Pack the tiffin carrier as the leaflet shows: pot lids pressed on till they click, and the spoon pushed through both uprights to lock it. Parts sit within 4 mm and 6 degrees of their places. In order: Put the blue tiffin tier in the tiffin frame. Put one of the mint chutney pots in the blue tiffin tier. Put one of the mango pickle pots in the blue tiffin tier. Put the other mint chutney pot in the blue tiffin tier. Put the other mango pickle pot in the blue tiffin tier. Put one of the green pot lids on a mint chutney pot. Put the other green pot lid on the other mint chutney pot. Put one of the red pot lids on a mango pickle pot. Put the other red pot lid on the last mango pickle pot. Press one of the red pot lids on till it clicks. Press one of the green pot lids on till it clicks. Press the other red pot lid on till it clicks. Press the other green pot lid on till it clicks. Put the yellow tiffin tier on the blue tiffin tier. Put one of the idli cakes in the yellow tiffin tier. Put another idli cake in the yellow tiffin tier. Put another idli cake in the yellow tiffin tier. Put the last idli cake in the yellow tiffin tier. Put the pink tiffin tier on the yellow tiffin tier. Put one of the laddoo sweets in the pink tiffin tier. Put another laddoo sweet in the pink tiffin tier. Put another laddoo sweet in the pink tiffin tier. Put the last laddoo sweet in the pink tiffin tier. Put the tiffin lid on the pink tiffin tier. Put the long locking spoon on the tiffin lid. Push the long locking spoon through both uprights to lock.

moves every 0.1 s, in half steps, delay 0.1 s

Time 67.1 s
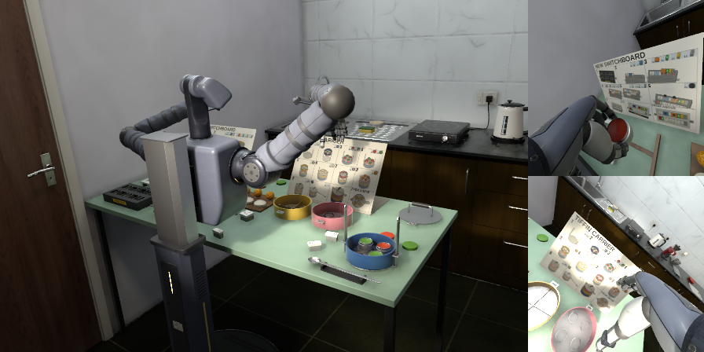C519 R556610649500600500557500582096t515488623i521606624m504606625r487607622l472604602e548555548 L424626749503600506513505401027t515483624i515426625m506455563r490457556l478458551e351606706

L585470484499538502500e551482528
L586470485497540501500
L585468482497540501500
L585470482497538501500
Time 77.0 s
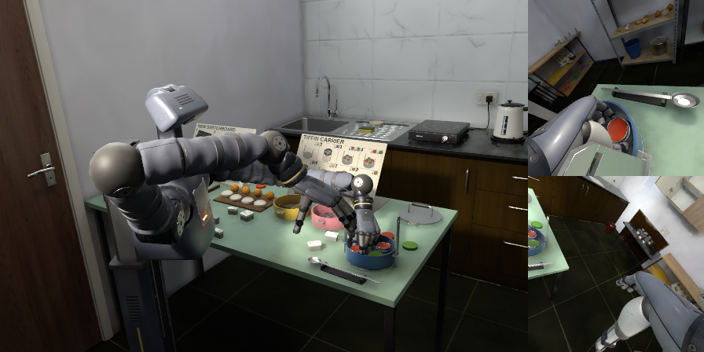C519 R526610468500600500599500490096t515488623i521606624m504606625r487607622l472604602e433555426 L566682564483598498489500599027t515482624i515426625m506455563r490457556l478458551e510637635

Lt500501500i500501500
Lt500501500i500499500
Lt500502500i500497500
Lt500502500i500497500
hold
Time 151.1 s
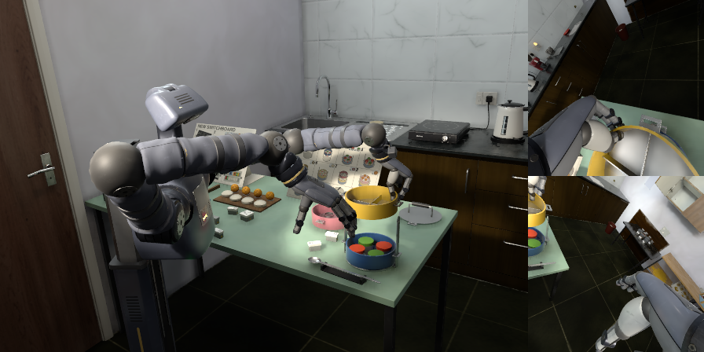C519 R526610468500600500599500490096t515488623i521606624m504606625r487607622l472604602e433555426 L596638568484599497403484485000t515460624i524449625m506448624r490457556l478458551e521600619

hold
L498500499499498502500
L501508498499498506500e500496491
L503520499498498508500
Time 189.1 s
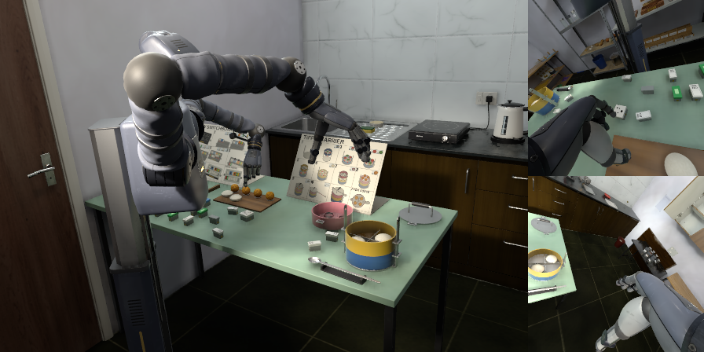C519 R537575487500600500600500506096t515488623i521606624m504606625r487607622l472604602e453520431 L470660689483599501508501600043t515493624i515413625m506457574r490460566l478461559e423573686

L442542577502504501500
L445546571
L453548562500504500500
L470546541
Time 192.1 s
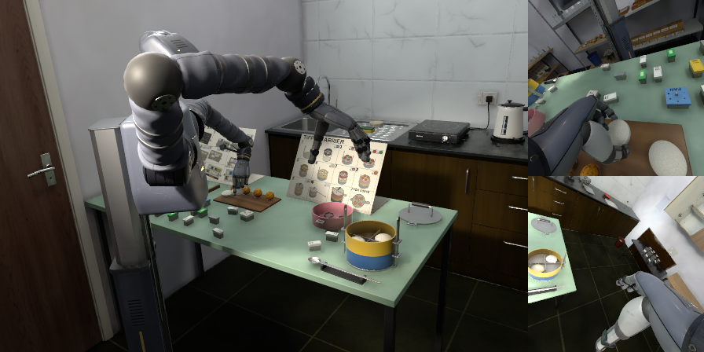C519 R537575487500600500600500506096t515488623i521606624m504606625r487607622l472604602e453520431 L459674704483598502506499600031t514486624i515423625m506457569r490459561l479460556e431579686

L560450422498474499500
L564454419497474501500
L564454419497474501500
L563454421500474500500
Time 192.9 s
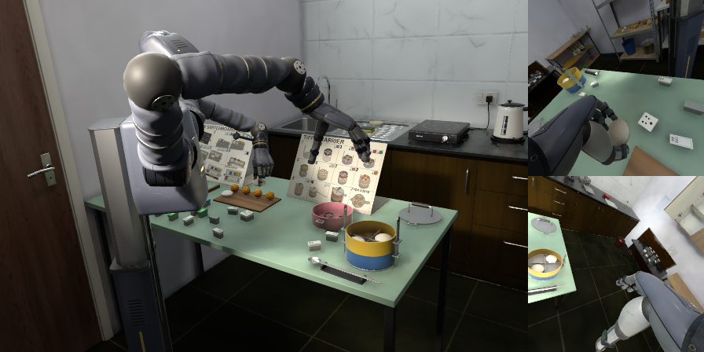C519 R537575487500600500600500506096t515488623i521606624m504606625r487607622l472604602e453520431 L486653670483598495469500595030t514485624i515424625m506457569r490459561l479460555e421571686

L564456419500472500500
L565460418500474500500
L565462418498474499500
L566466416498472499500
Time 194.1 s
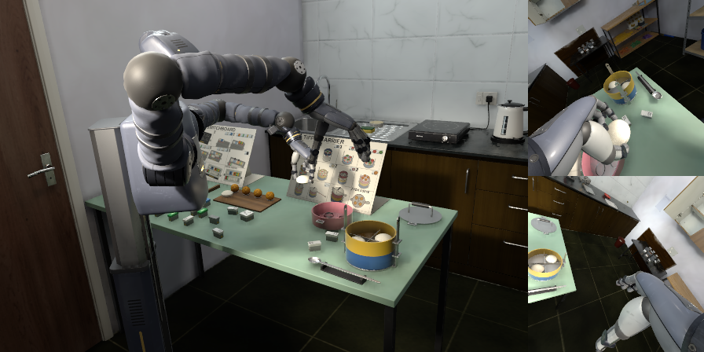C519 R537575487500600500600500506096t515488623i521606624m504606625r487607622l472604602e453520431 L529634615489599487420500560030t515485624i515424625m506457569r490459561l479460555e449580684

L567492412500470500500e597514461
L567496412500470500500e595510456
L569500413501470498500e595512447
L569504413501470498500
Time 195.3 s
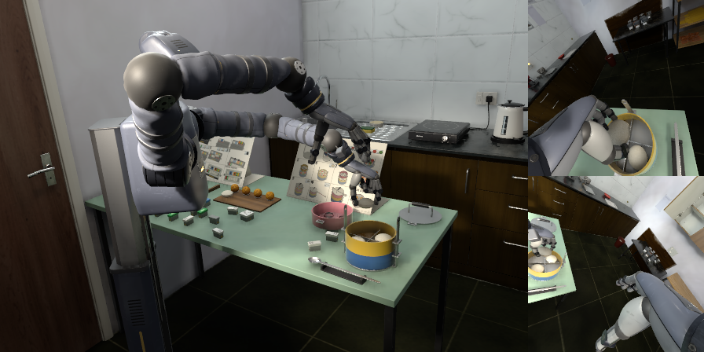C519 R537575486500600500600500506096t515488623i521606624m504606625r487607622l472604602e453520431 L573638559499598483400500502030t515485624i515424625m506457569r490459561l479460555e504589640

L522590471500488500500
L511580492
L502558501
L499530502
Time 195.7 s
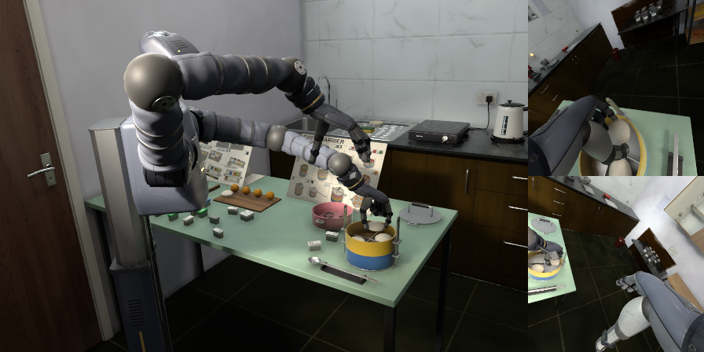C519 R537575486500600500600500506096t515488623i521606624m504606625r487607622l472604602e453520431 L578655553500598483400499495030t515485624i515424625m506457569r490459561l479460555e507598627

hold
L499502502
L499502502
hold
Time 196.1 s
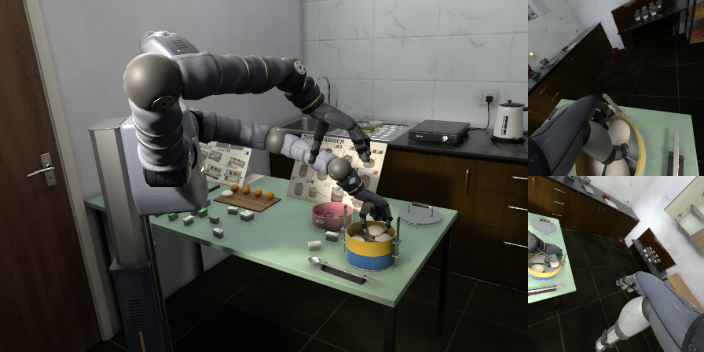C519 R537575486500600500600500506096t515488623i521606624m504606625r487607622l472604602e453520431 L578657553500598483400500495030t515485624i515424625m506457569r490459561l479460555e506600626

hold
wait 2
L498518499e500502496
L499536497
L501548498
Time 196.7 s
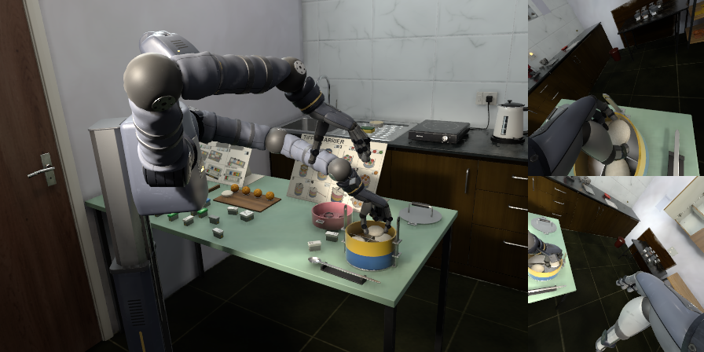C519 R537575487500600500600500506096t515488623i521606624m504606625r487607622l472604602e453520431 L578659553500598483400500495030t515485624i515424625m506457569r490459561l479460555e506600626

L500548500
L500540500
L500528500
L498520499
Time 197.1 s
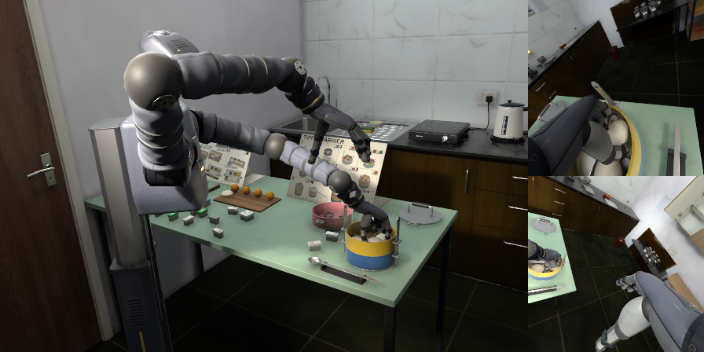C519 R537575487500600500600500506096t515488623i521606624m504606625r487607622l472604602e453520431 L578669553500598483400499495030t515485624i515424625m506457569r490459561l479460555e505606623

L499516502
L500508500
L500502500
hold
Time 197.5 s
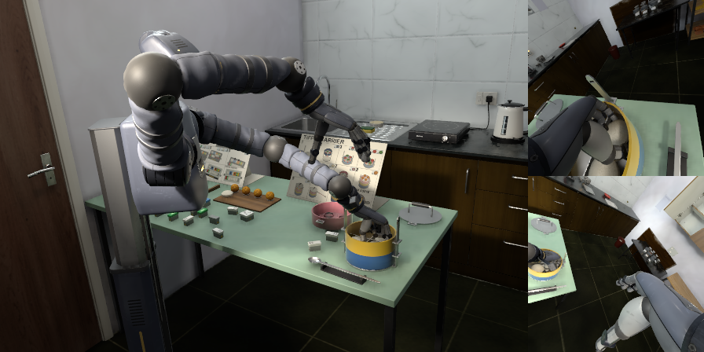C519 R537575487500600500600500506096t515488623i521606624m504606625r487607622l472604602e453520431 L578672553500598483400499495030t515485624i515424625m506457569r490459561l479460555e504607623

hold
Lt500498500i501502500
Lt500501500i500501500
Lt500502500i500498500
Lt500503500i500497500
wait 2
L500486500
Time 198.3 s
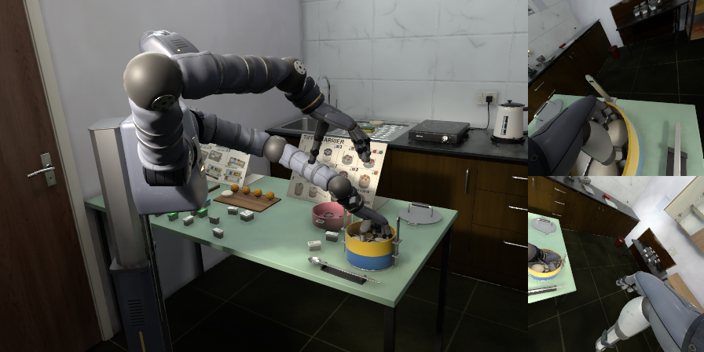C519 R537575487500600500600500506096t515488623i521606624m504606625r487607622l472604602e453520431 L578672553500598483400500495033t515487624i515421625m506457569r490459561l479460555e504607623

L500462500e507478510
L499432502t500507500i500493500m500500502r500500501l500500501e512462517
L498410504t500506500m500500503r500500502l500501502
L486404516502496501500m500500504l500501503
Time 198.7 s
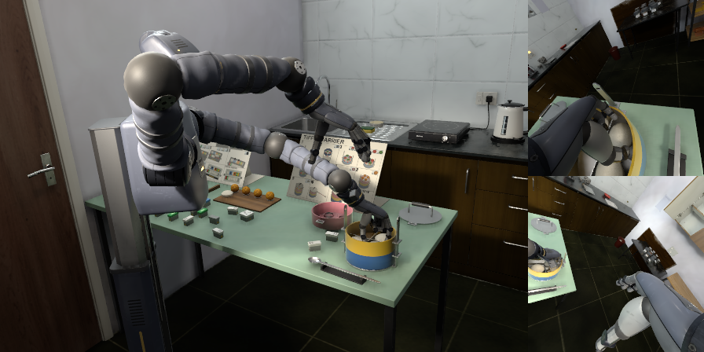C519 R537575487500600500600500506096t515488623i521606624m504606625r487607622l472604602e453520431 L578664553501598483400500495037t515489624i515419625m506457570r490459561l479460555e505603625

L469414538502488501500i500498500r500500502
L452438560503482504500r500500502l500500502e487466562
L440464576502480505500m500500501r500500502
L435482582504478506500
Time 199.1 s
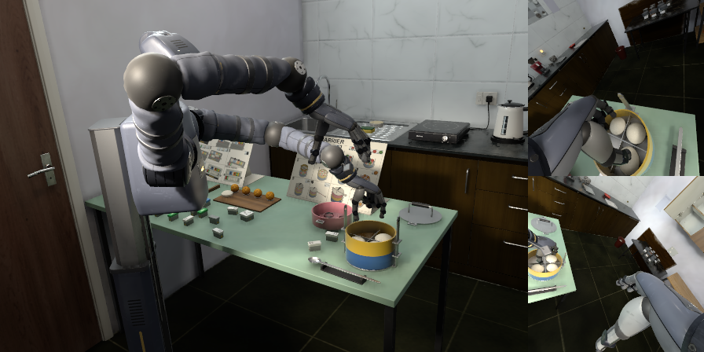C519 R537575486500600500600500506096t515488623i521606624m504606625r487607622l472604602e453520431 L570645562501599484401499485044t515494624i515413625m506457574r490459564l478461559e503594639

L434490586504476506500t500499500r500501501
L434490586504476506500
L432492585504476506500e456488566
L432492585504476506500e453486562
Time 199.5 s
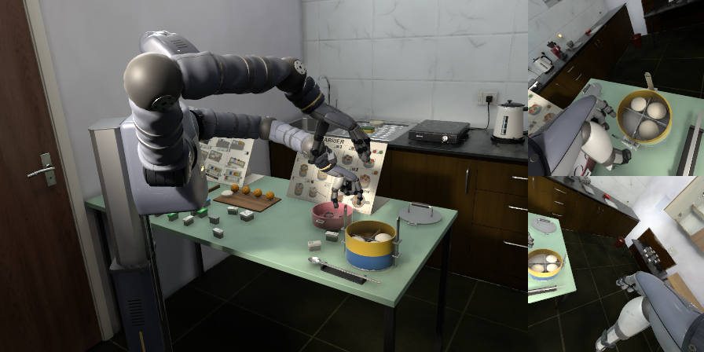C519 R537575487500600500600500506096t515488623i521606624m504606625r487607622l472604602e453520431 L558643578501599486405497471043t515493624i515413625m506457574r490460566l478461559e497593650

L432490585504476506500e450486560
L434492586504476506500e448486555
L434494586504476506500
L432494585504476506500
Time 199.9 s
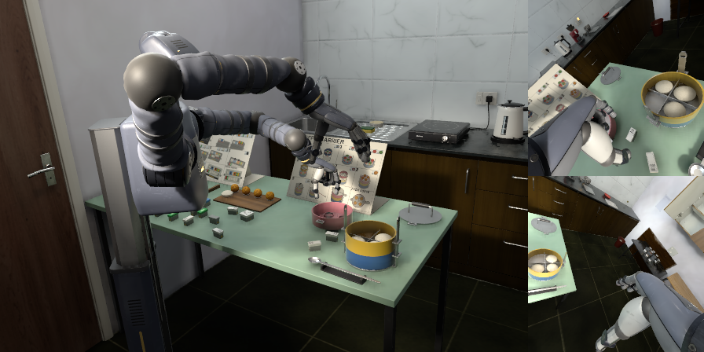C519 R537575487500600500600500506096t515488623i521606624m504606625r487607622l472604602e453520431 L542640599500599489412494452043t515493624i515413625m506457574r490460566l478461559e482589667

L432496585506476507500
L434500586506476507500
L434502584504476506500
L433504583505476504500
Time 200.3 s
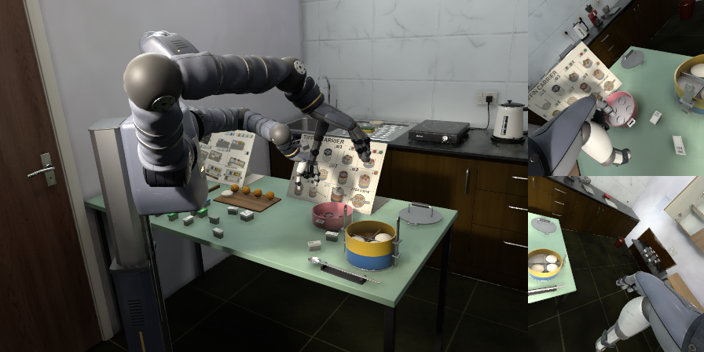C519 R537575487500600500600500506096t515488623i521606624m504606625r487607622l472604602e453520431 L529640615498600491421493439043t515493624i515413625m506457574r490460566l478461559e471587675

L433506583505476504500
L434510584504476506500
L434512584504476506500
L434514584505478504500
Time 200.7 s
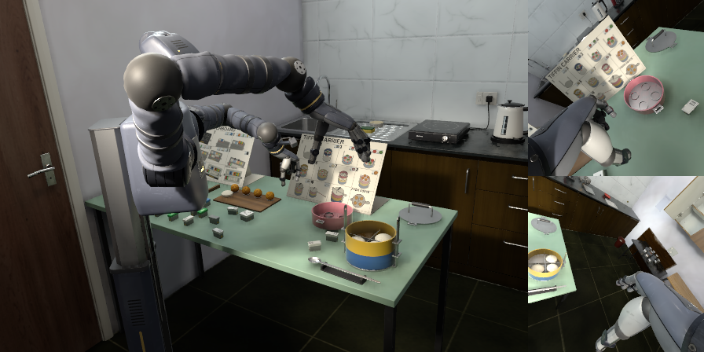C519 R537575487500600500600500506096t515488623i521606624m504606625r487607622l472604602e453520431 L515641633496600493434492425043t515493624i515413625m506457574r490460566l478461559e453584683

L434518584505478504500
L435520582504476506500
L435522582502476505500
L436526581503476504500
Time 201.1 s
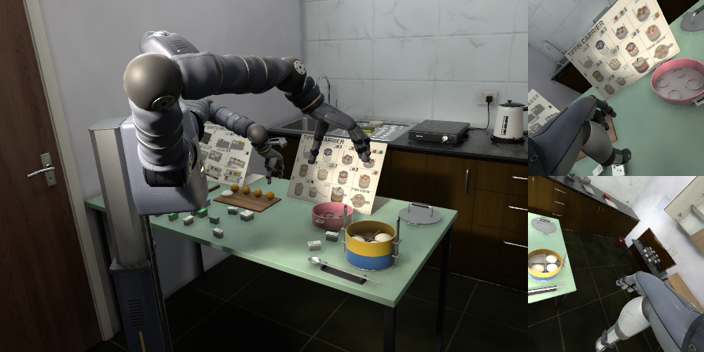C519 R537575487500600500600500506096t515488623i521606624m504606625r487607622l472604602e453520431 L501645651493600495448492415043t515493624i515413625m506457574r490460566l478461559e433577686

L438528581505478504500
L438530581505478504500e438472491
L438532581505478504500e443478489
L437534579505476504500
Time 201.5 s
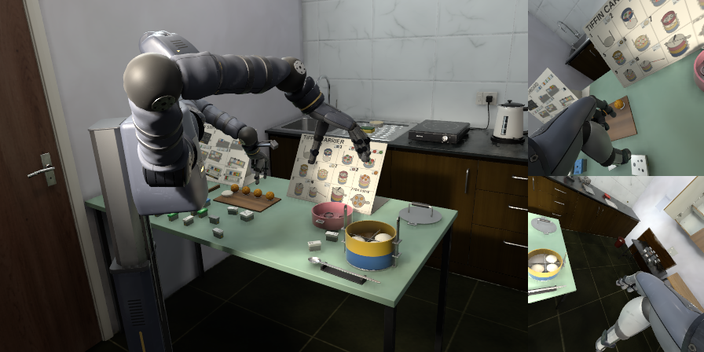C519 R537575487500600500600500506096t515488623i521606624m504606625r487607622l472604602e453520431 L487651669491600496463493407043t515493624i515413625m506457574r490460566l478461559e417569685

L437536579505476504500
L439538580503478504500
L439538580503478504500
L439538580505478504500
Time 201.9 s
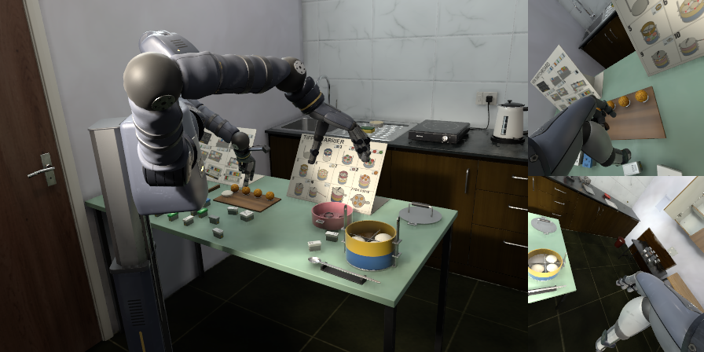C519 R537575487500600500600500506096t515488623i521606624m504606625r487607622l472604602e453520431 L473659686489599497480494402043t515493624i515413625m506457574r490460566l478461559e409565683

L439538580505478504500
L439538580505478504500
L437536579504478506500
L440536576505478504500
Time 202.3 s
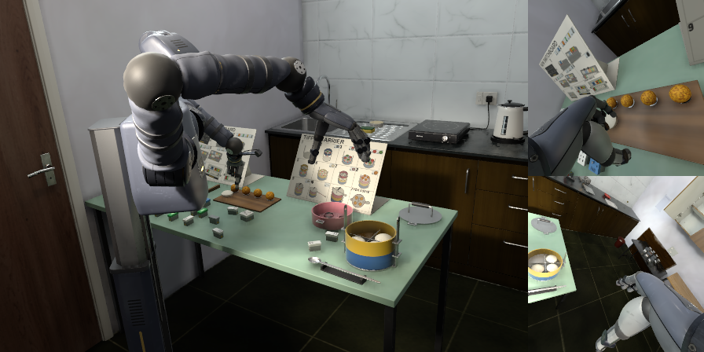C519 R537575487500600500600500506096t515488623i521606624m504606625r487607622l472604602e453520431 L460667704486599497496497400043t515493624i515413625m506457574r490460566l478461559e407563682

L441536574503478504500
L451530563503482504500
L463520547503488504500
L478512527504492502500e504508502
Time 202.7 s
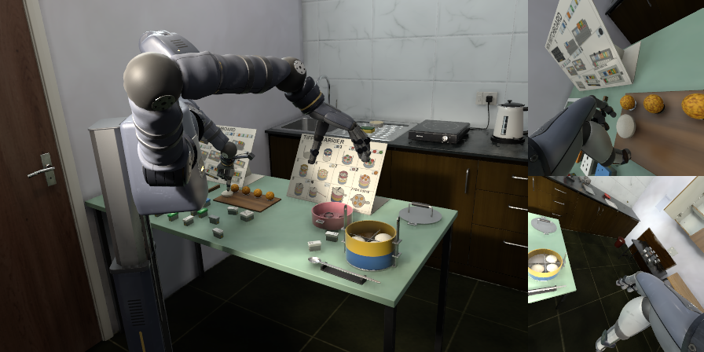C519 R537575487500600500600500506096t515488623i521606624m504606625r487607622l472604602e453520431 L447674719484599497512499401043t515493624i515413625m506457574r490460566l478461559e409564683

L490506511502496501500e496510500
L499500502e500502500
Le500498500
hold
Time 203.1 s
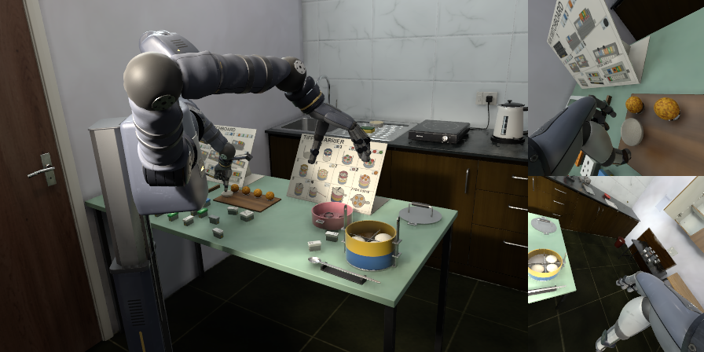C519 R537575487500600500600500506096t515488623i521606624m504606625r487607622l472604602e453520431 L444676723483599497516500401043t515493624i515413625m506457574r490460566l478461559e409565683

hold
hold
L500500500
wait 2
L500518500
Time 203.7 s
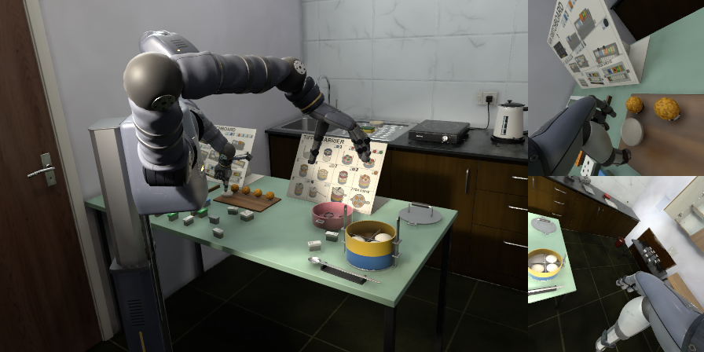C519 R537575487500600500600500506096t515488623i521606624m504606625r487607622l472604602e453520431 L444676723483598497515500401043t515493624i515413625m506457574r490460566l478461559e409565683

L499536502t500496500i500505500
L499542502t500489500i500512500
L499534502t500489500i500512500
L500520500t500490500i500512500
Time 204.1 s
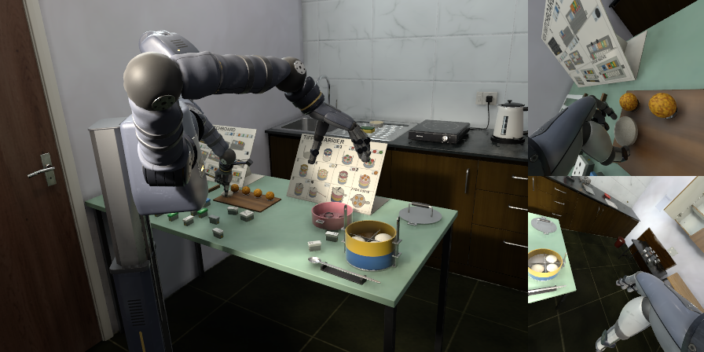C519 R537575487500600500600500506096t515488623i521606624m504606625r487607622l472604602e453520431 L444683723483598497515500401032t515487624i515422625m506457574r490460566l478461559e414568684

Lt501500500i501502500l501500500
Lt502498500i501503500m500500498r500500498l501500499
Lm500500497r500500497l501500498
Lm500500497l500500498
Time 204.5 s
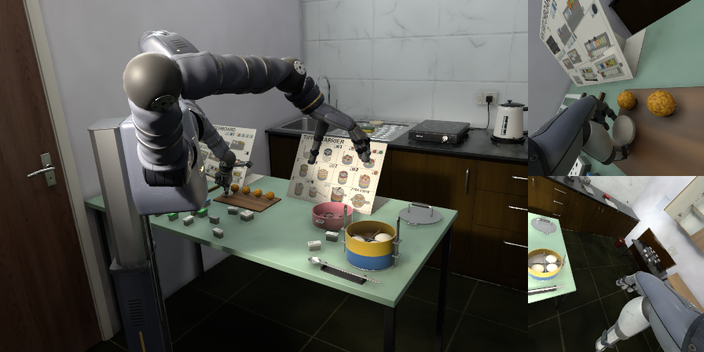C519 R537575487500600500600500506096t515488623i521606624m504606625r487607622l472604602e453520431 L444684723483598497515500401032t515487625i515423626m506457572r490460564l479461558e415569685

Lt500495499i500505499m500500497r500499498l500500498
hold
hold
L500474500
L504446497
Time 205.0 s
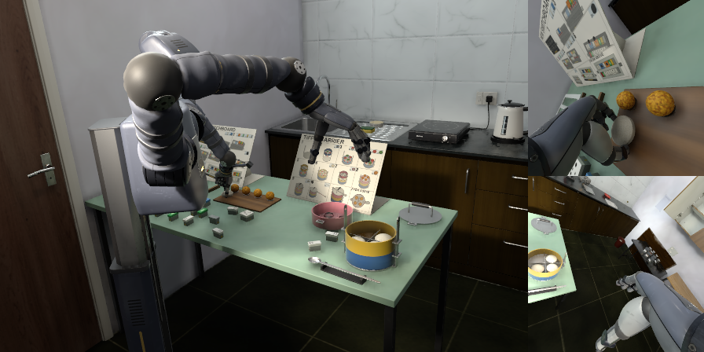C519 R537575487500600500600500506096t515488623i521606624m504606625r487607622l472604602e453520431 L444684723483598497515500401031t515486624i515424625m506457569r490459562l479461556e416569685

L515424483500504500500
L529416465500510500500
L548432445500518500500
L563456430500522500500
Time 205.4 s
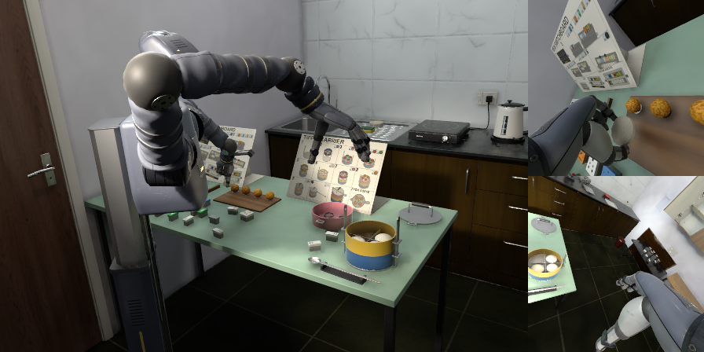C519 R537575487500600500600500506096t515488623i521606624m504606625r487607622l472604602e453520431 L449668718483599498511500401031t515486624i515424625m506457569r490459562l479461556e407562682

L571474423500524500500
L575482420498526499500
L573484419498526499500
L571482418500526500500
